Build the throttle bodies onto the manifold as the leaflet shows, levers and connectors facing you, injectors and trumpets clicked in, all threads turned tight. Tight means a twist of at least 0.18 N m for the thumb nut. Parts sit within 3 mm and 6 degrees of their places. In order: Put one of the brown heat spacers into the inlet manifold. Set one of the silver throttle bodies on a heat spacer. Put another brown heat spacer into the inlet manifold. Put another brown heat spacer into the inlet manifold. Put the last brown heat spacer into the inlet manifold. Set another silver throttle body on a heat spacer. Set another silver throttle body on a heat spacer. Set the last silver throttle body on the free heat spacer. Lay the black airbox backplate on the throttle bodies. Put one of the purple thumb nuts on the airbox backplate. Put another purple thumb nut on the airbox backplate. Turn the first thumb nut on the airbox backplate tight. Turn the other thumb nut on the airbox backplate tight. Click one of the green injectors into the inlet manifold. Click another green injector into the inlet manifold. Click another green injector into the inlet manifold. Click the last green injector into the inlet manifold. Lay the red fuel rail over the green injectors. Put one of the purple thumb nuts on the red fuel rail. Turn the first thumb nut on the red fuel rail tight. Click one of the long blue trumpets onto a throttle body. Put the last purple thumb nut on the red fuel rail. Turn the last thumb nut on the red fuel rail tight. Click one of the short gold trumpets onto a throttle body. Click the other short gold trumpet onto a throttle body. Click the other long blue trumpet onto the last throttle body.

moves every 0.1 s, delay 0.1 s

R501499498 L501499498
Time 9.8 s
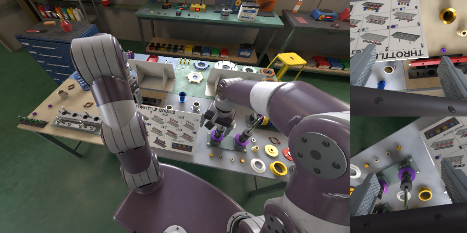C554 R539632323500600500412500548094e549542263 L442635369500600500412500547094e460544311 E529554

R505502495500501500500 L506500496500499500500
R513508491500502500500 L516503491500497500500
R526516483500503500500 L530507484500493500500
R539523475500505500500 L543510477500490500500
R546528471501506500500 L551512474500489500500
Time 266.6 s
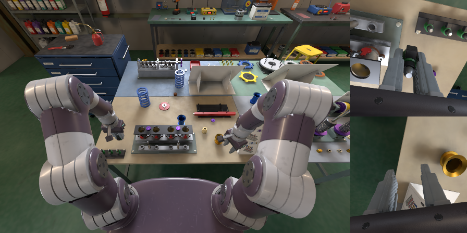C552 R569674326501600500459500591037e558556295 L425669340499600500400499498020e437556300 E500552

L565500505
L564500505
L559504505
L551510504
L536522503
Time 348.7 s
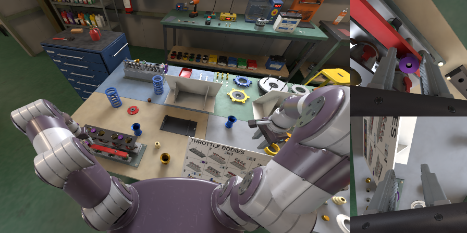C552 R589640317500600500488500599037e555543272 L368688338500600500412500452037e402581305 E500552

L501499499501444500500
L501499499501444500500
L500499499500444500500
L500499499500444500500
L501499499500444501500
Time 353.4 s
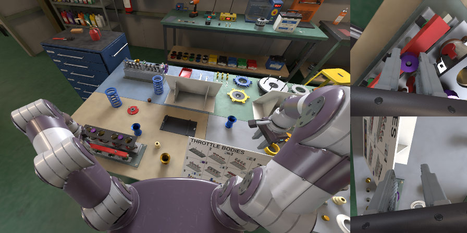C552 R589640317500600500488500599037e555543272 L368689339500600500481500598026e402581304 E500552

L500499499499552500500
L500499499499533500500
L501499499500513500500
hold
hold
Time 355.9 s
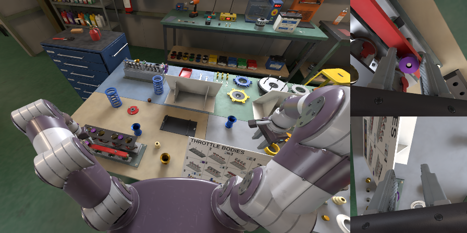C552 R589640317500600500488500599037e555543272 L368689338500600500417500444037e402581304 E500552

L501499499500444500500
L501499499500444500500
L501499499500444501500
L500499499500444501500
L500499499501445501500
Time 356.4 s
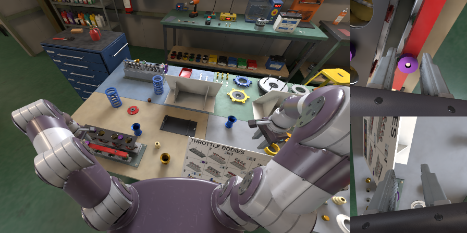C552 R589640317500600500488500599037e555543272 L368689338500600499516499401037e402581305 E500552

L500498499501444500500
L501498499501444500500
L501499500500444500500
L501499500500444500500
L500499499500444501500
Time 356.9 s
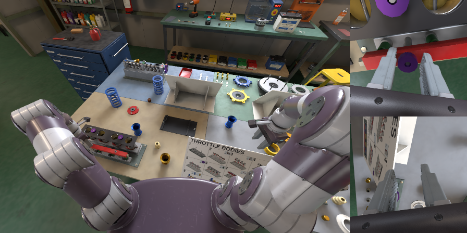C552 R589640317500600500488500599037e555543272 L368689338500600500588500453037e402581304 E500552

L500499499500444501500
L501499499500444501500
L501499499500448500463
L501500499501467500500
hold
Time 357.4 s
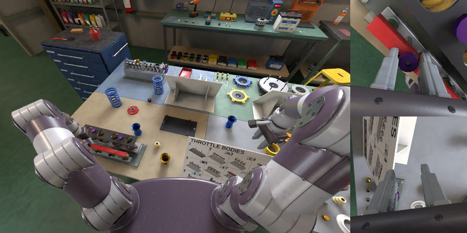C552 R589640317500600500488500599037e555543272 L368689338500600500589500546027e402581305 E500552

L501500499500498500500
hold
hold
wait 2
L501500499500523500500
L501500499500546500500
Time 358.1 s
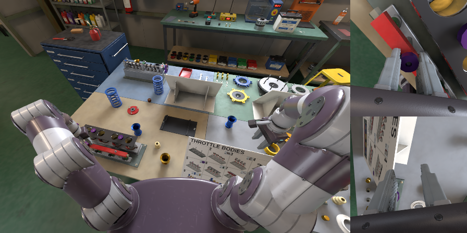C552 R589640317500600500488500599037e555543272 L368689338500600500586500551027e402581304 E500552

L501500499500556500500
L501500499500557500500
L501500499500557500500
L502500499500557500500
L502500499500557500500
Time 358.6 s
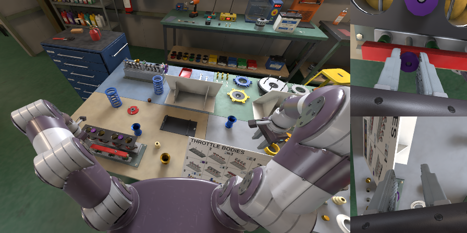C552 R589640317500600500488500599037e555543272 L368689338500600500592500461027e402581304 E500552

L502500499500557500500
L502500499500556500500
L502500499499557500500
L502500499499557500500
L502500499499557500500
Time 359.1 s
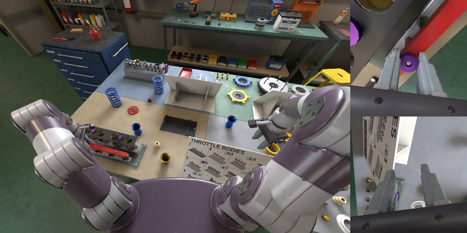C552 R589640317500600500488500599037e555543272 L368689339500600500514500401027e402581304 E500552

L502500499499557500500
L502500498499557500500
L502500498499557500500
L503500496498559500500
L504500496498559499500
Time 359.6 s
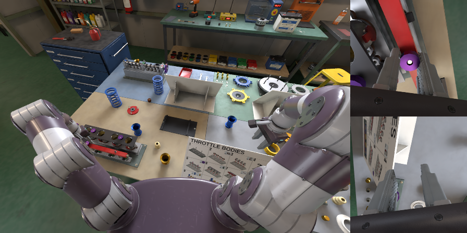C552 R589640316500600500488500599037e555543272 L368689339499600501417500444026e402581304 E500552

L503500496498558500500
L502500496499558500500
L502500496499557500500
L501500496499557500500
L501500496499557500500
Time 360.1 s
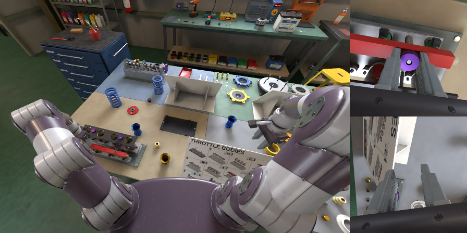C552 R589640316500600500488500599037e555543271 L368689339500600501406500534026e402581304 E500552

L500500496499557500500
L499500496499557500500
L499500497499557500500
L499500497499557501500
L498500498500557501500
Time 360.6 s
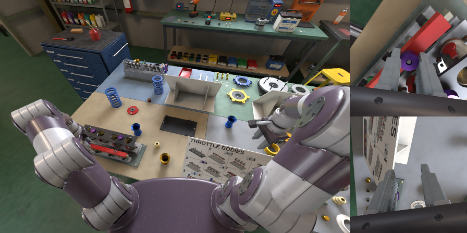C552 R589640316500600500488500599037e554543272 L368689338500600500480500598026e402581304 E500552

L498500499500554500500
L498500499500534500500
L498500500500513500500
L499500499
hold
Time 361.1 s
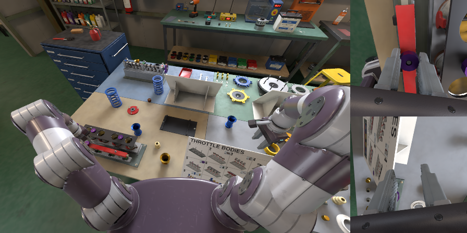C552 R589640317500600500488500599037e555543272 L368689338500600501548499588026e402581305 E500552

L499500499500501500511
hold
hold
hold
L501498500500497501500
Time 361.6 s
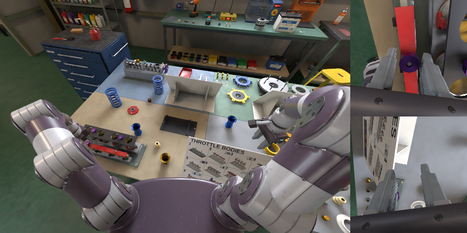C552 R589640316500600500488500599037e555543272 L368689338500600500549499587037e402581304 E500552

L501498500500478501500
L501499499500457500500
L500499499500447500500
L500499499500445500500
L501499499500445500500
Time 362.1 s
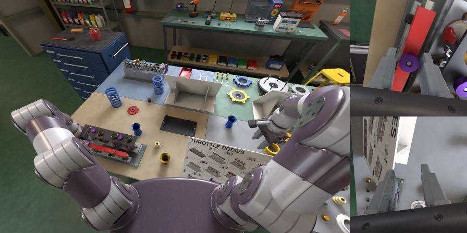C552 R589640317500600500488500599037e555543272 L368689338500600500501500600037e402581304 E500552

L501499499500445500500
L501499499500444500500
L500499500500440500500
L500499500500435500500
L500499500501425500500
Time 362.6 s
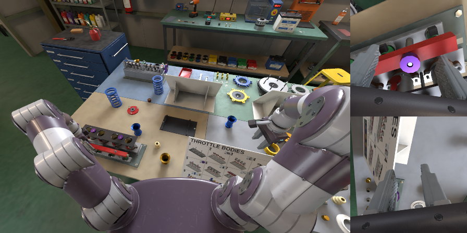C552 R589640317500600500488500599037e555543272 L368689338500600499426500567094e402581305 E500552

L500498501502403501500
L501499500500500500500 B500500500
hold
hold
hold
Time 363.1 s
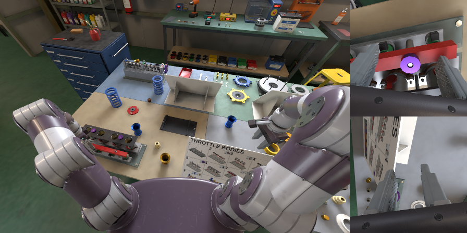C552 R589640317500600500488500599037e555543273 L368688338499600498414500552069e402581306 E500552

L500501500500529499500
hold
hold
L501500498
L501499498
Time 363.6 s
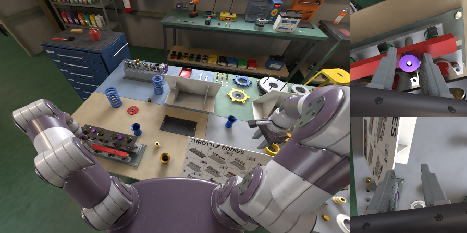C552 R589640317500600500488500599037e555543272 L368689338499600499427500568037e402581305 E500552

L501497499
hold
hold
hold
L499498499501500500500
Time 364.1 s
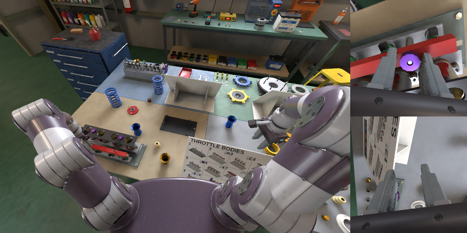C552 R589640317500600500488500599037e555543272 L368688338500600499426501567037e403581305 E500552

L498498499501497500500
L498498499501479500500
L500498499501459500500
L500498499501450501500
L500499499500448501500
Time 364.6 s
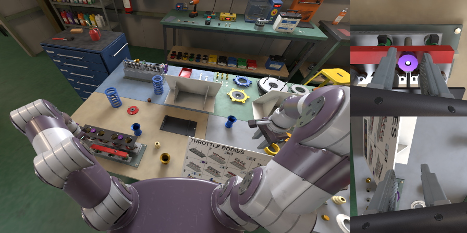C552 R589640317500600500488500599037e555543272 L368688338500600500406500533037e402581304 E500552

L501499499500448500500
L501499499500447500500
L501499499501447500500
L501499499501448500500
L500499499500448500500
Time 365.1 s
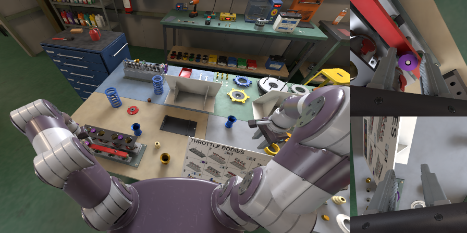C552 R589640317500600500488500599037e555543272 L368688338500600500419500442037e402581304 E500552

L500499499500448500500
L501499500500447500500
L501499499501448501500
L500499499501448501500
L500499499500448500500
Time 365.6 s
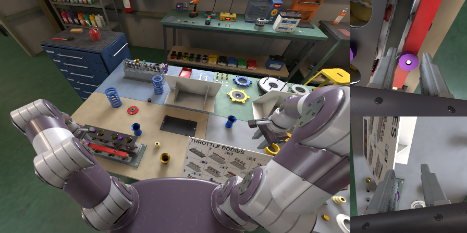C552 R589640316500600500488500599037e555543272 L368688338499600500501500400037e402581304 E500552

L501499499500447500500
L501499499501448500500
L501499499501448501500
L500499499500448500500
L500499500500448500500
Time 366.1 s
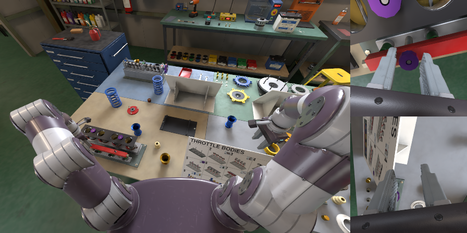C552 R589640317500600500488500599037e555543272 L368688338500600500587500451037e402581304 E500552

L500499500500451500500
L501499499500469501500
hold
hold
L501498499501500500463
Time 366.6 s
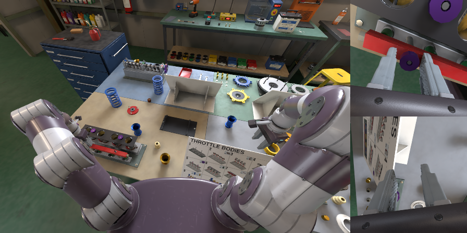C552 R589640317500600500488500599037e555543272 L368688338500600500600500496037e402581304 E500552

hold
L500499499500500500500
hold
hold
hold
L500499499500522500500
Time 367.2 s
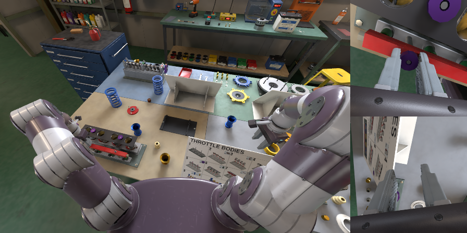C552 R589640317500600500488500599037e555543272 L368688338500600500600500497026e402581304 E500552

L500499499500543500500
L500499499500552500500
L500499499500553500500
L500499499499553500500
L500499499499553500500
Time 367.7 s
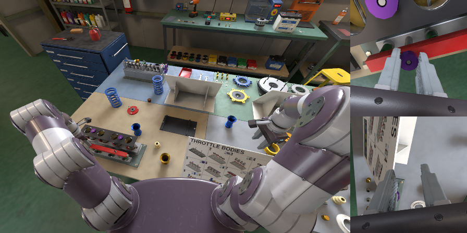C552 R589640316500600500488500599037e555543272 L368688338500600500568501427026e402581304 E500552

L500499499499553500500
L500499499499553500500
L500499499499553500500
L500499499499553500500
L500499499499553500500
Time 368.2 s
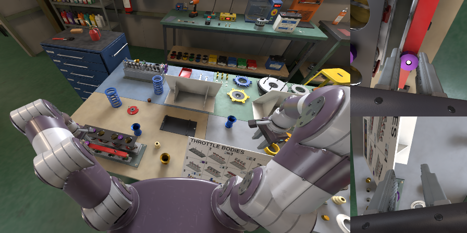C552 R589640317500600500488500599037e555543272 L368688338499600501478501402026e402580304 E500552

L500499499499553500500
L500499499499553500500
L500499498499553500500
L500499498499554500500
L500499498499554500500
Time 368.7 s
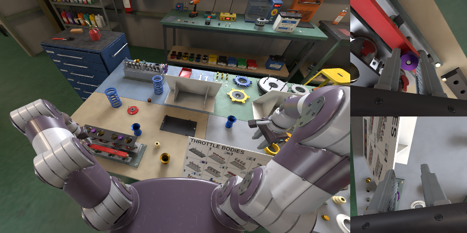C552 R589640316500600500488500599037e555543272 L368688338500600500407500462026e402581304 E500552

L500499499500554500500
L500499499500554500500
L500499499500555501500
L500499499500554501500
L500499499500554500500
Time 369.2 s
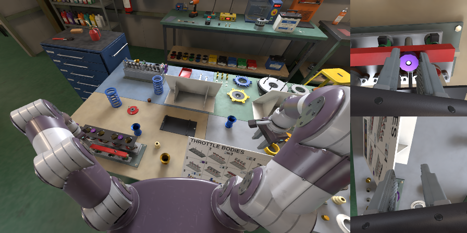C552 R589640317500600500488500599037e555543272 L368688338500600500417500556028e402581304 E500552

L500499499500550500500
L500499499500533500500
hold
hold
hold
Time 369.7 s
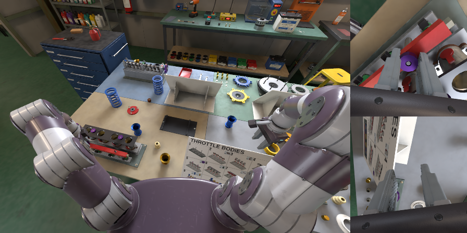C552 R589640317500600500488500599037e555543272 L368688338500600500460500592027e402581304 E500552

L501499499500501500511
hold
L501498499500500500500
hold
L500499499
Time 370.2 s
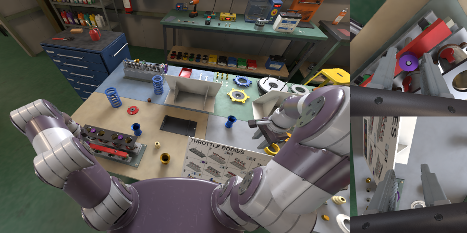C552 R589640317500600500488500599037e555543272 L368688338500600500461500592038e402581304 E500552

hold
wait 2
L501486499
L503472499500499500500
L514466496500496500500
L527469493500491500500
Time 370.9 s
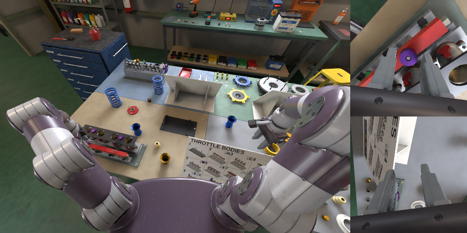C552 R589640316500600500488500599037e555543272 L368683338500600500460500592038e404577303 E500552

L543478490500485500500
L554488487500481500500
L560493485500480499500
L560494485500480499500
L560494485500479499500
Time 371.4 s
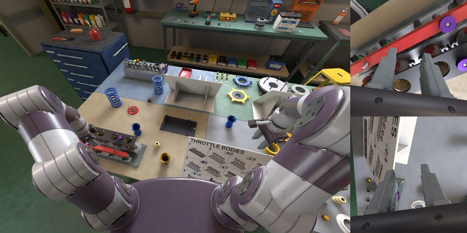C552 R589640317500600500488500599037e555543272 L390673333499600500438499578038e418562298 E500552

L560494485500479499500
L558495486500480499500
L553495487499482498500
L539496490500487498500
L525498493500491499500
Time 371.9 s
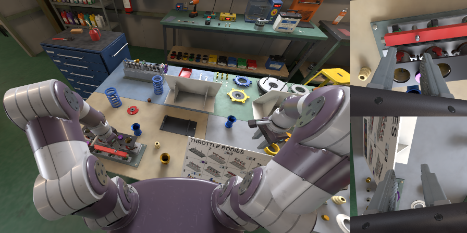C552 R589640317500600500488500599037e554543272 L420670326498600500414498551038e435554292 E500552

L512499496
hold
hold
L500500500500500499500
hold
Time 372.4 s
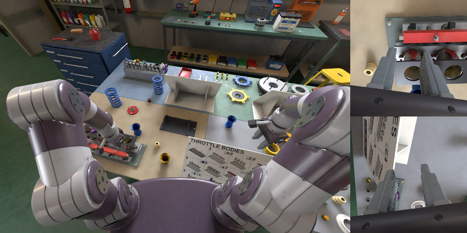C552 R589640317500600500488500599037e555543272 L426670324499600500410499544038e438553290 E500552

hold
B501500499
B509499489
B522496472
B534493456
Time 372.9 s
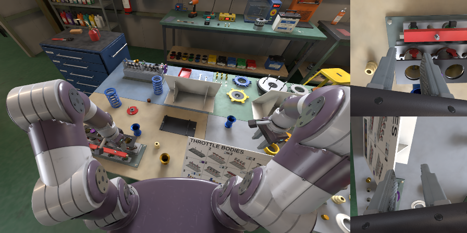C552 R589640317500600501488499599037e555543274 L426670325500600500410500544038e439553292 E500552

B539492451
B535494456
B523496472
hold
hold
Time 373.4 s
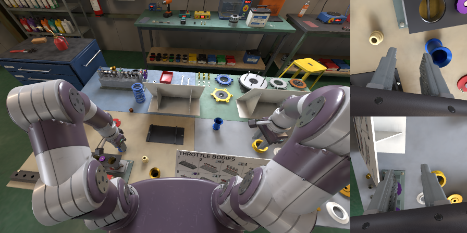C553 R589641315500600499488501599037e554542269 L426670323499600499410500544038e438553287 E500552

hold
hold
hold
hold
hold
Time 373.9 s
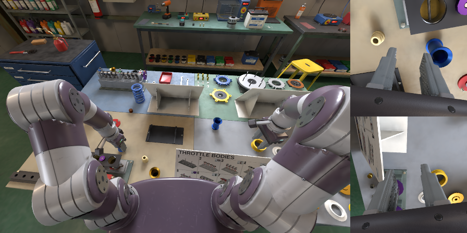C552 R589640317500600500488500599037e555543272 L426670324500600500410500544038e438553291 E500552

hold
R494500507500495500540
R488502520500488500540
R481504535500480500538
R475505546500474500500
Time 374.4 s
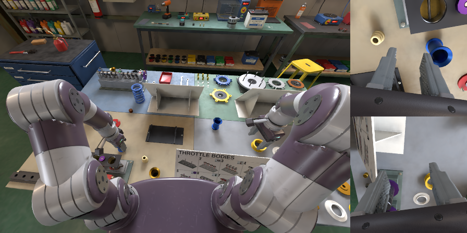C552 R586640321500600500480500598076e555543275 L426670325500600500410500544038e438553291 E500552

R471506553501471500500
R470507554501470501500
R470508554501470501500
R473510552501472501500
R480518547501478501500
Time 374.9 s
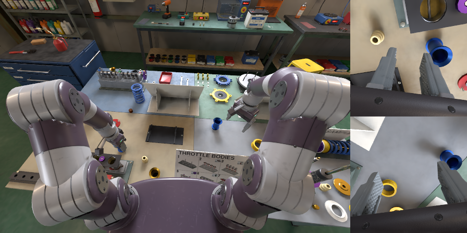C552 R572644347501600499435501576084e555549293 L426670324500600500410500544038e438553290 E500552

R488525541502485501500
R497532535502492500500
R503537530
R506540528
R506541528
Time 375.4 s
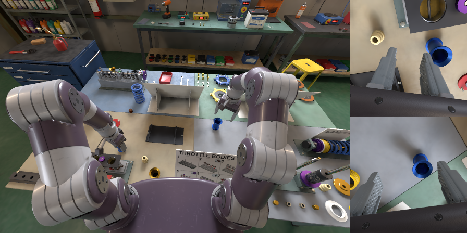C552 R567658368501600499419501558084e555563312 L426670324500600500410500544038e438553290 E500552

R506540528
R506537526
R505527519
R503517512
R502507505
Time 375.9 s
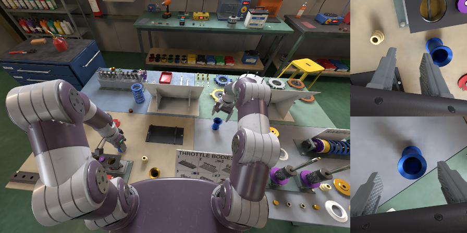C552 R569677382500600499419501558084e558581326 L426670324500600500410500544038e438553290 E500552

hold
hold
hold
R501505501
R502512503500500501500
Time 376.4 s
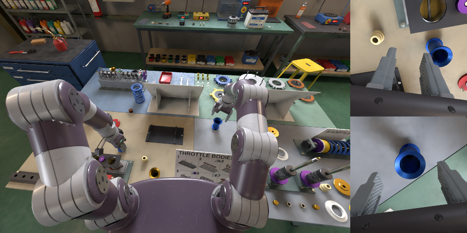C552 R570679383500600500419500558084e558584327 L426670324500600500410500544038e438553290 E500552

R503520504
R504526505
R503526503
R501523500
R500519499
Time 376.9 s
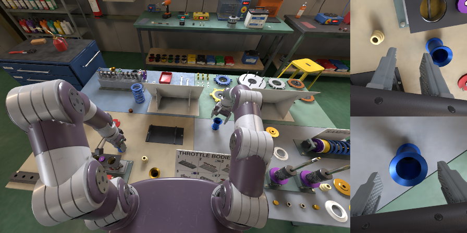C552 R571690386499600500419500558084e560593331 L426670324500600500410500544038e438553290 E500552

R500516499
R500510499
R500504499
hold
hold
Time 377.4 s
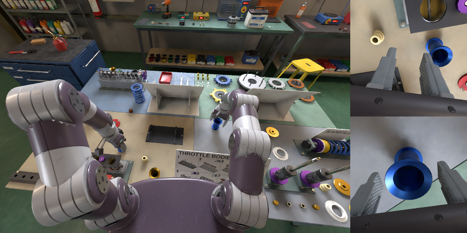C552 R571698386499600500419500558084e560598332 L426670324500600500410500544038e438553290 E500552

hold
hold
R500499499500500500460
R500499499500500500460
R500499499500500500460
R500499499500500500490
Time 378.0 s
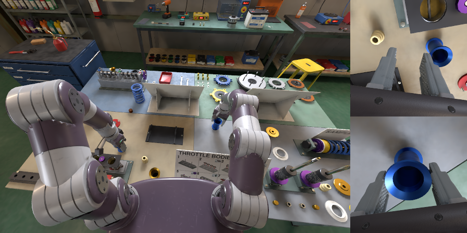C552 R572698386500600500419500558061e560598332 L426670324500600500410500544038e438553290 E500552

R500499499500500500490
R500499499500500500490
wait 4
L500500499
Re500498503 Le499499504
Re500497504 L500500499e498497507
R500500499e500497503 Le496495510
Re500498503 Le496495512
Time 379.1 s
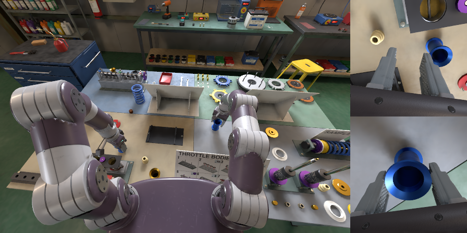C552 R572700386500600500419500558061e560600333 L426672324500600500410500544038e438555291 E500552

Re500498503 Le495494514
Re500498503 Le495494514
Re500498502 Le495494513
R499499499e501498502 Le496495511
Re501498502 Le497495509
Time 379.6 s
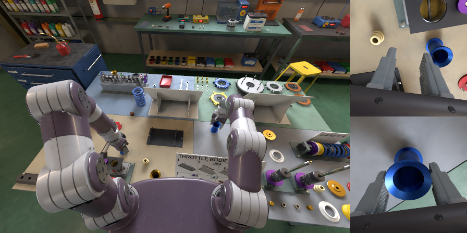C552 R572709386500600500419500558061e561607334 L426682324500600500410500544038e435560299 E500552

Re501498502 L500498499e497496507
Re501499501 Le498496506
R500498499e501499500 Le498497506
Re501500500 Le498498505
Re501500500 Le499499503
